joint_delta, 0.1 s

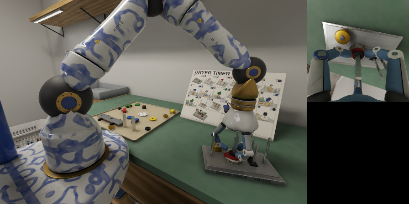R joints 23 37 -35 104 28 47 17, 361 -355 41, 1 -1 -100, 1 -100 1, 34, tips 0 -25 132, 22 13 132, -22 13 132. Torso joints 522. Base. Camera -95 -360 320, 79 54 -29, 57 -82 0

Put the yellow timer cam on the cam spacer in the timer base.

R483466480490472540519501t500500500i500500500m500500500 B500500500
